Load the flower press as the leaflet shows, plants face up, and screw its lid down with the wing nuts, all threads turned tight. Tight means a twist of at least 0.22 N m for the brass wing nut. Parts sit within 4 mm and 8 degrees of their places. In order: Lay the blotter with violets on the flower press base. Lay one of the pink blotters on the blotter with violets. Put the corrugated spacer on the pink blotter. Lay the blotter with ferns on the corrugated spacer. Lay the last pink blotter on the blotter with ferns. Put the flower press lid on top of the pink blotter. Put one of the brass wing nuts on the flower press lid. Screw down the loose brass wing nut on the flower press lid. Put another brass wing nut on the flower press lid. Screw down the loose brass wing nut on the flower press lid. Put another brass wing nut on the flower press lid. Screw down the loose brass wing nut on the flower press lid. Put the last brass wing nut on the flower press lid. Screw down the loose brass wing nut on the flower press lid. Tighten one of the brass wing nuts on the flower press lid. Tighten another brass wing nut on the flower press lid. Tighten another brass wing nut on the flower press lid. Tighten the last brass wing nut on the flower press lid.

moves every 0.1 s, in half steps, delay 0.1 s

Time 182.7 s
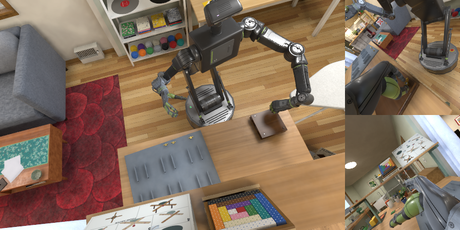C565 R476750378589508456460467414096t515488623i521606624m504606625r487607622l472604602e439815467 L624822397501600500600499504006t516467624i515437625m506456571r491459563l479461557e653762471

L498486503499394502500t499503500m500500502r500500502l500500502e543474582
L496496502499404502500e530462564
L496496500497422501500m500500502r500500502e518450540
L496496502497438501500e507440520
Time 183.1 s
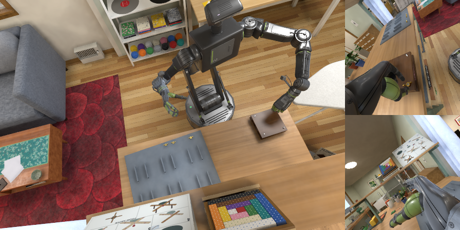C565 R476750379589508456460467414096t515488623i521606624m504606625r487607622l472604602e439816467 L624820397501600501575499566009t516470624i515436625m506456573r491459564l478461559e659757483

L498498503499444502500r500501501e500440504
L501500503501444503500
L498498503501444503500
L496494502499444502500
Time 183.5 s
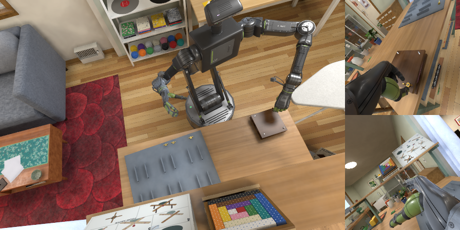C565 R476750379589508456460468414096t515488623i521606624m504606625r487607622l472604602e439816467 L624820398500600500539499592009t516470624i515436625m506456574r491460566l478461559e660745486

L498498503500444500500
L500500500500444500500
L500500500500434500500
L500498500500416500500
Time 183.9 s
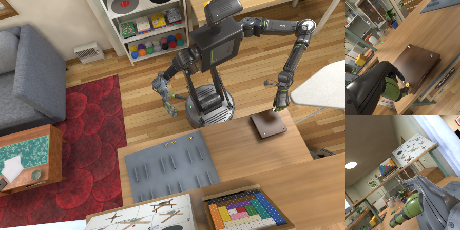C565 R476750379589508456460467414096t515488623i521606624m504606625r487607622l472604602e438816467 L624820398500600500493500600009t516470624i515436625m506456574r491460566l478461559e659745484

L500496500500402500500e478510441
L500498500499390502500
L500500500500382500500e454510411
L502504501500380500500
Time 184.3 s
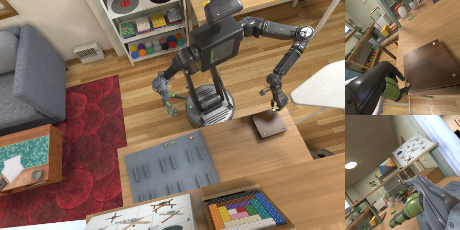C565 R476750379589508456460467414096t515488623i521606624m504606625r487607622l472604602e439815467 L624819398500600500435500576009t516470624i515436625m506456574r491460566l478461559e655747474

L500498500501390498500e445520420
L498498503503434499500
L500500504502476501500
hold
